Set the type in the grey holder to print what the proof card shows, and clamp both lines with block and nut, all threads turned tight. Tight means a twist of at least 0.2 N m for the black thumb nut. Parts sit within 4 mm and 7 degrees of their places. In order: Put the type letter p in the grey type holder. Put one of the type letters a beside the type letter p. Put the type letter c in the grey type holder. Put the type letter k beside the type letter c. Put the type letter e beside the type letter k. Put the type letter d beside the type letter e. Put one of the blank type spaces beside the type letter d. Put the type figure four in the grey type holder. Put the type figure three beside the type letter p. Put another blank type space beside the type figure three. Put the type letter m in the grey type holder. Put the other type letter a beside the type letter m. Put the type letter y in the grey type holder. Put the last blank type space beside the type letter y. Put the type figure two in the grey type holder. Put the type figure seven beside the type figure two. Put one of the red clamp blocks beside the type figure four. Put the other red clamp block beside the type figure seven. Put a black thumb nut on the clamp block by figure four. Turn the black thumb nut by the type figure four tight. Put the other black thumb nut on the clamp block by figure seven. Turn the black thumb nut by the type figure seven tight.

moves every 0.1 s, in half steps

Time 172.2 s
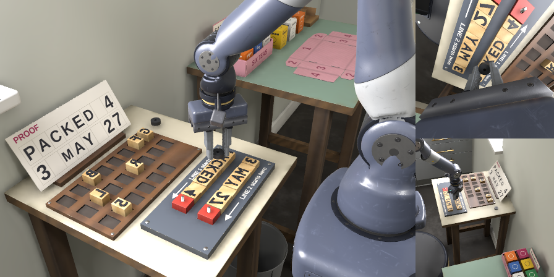C535 R504638425501600501404501472024e550512402

R444500417498468502500
R444500418498468502500
R448500426498470500500
R455502433500474500500
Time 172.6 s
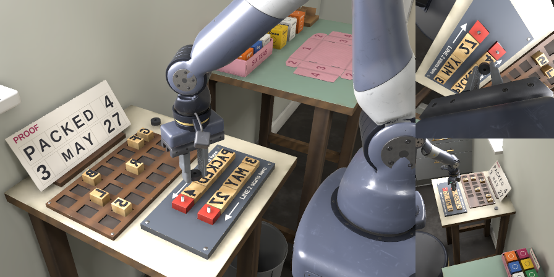C535 R491638406501600500415501448024e544513396

R466506448500480502500
R477506464498486502500
R487510483498492500500
R497514495
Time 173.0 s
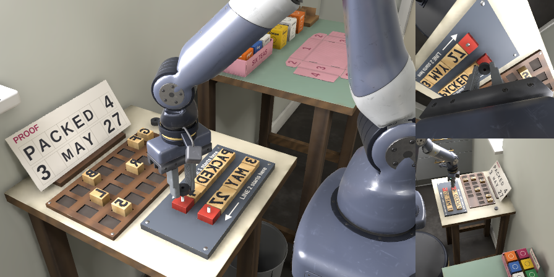C535 R486639400501600500420501440024e539515394

R502510502
hold
hold
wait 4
R500502500
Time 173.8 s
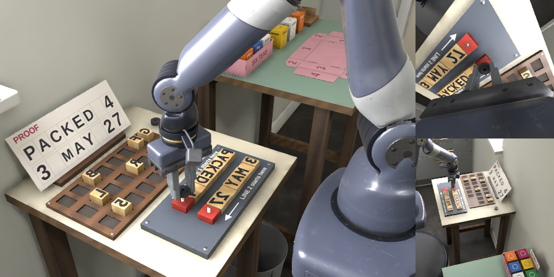C535 R486641400501600500420501440024e538515394

R498506502
R499506504
hold
R502500498
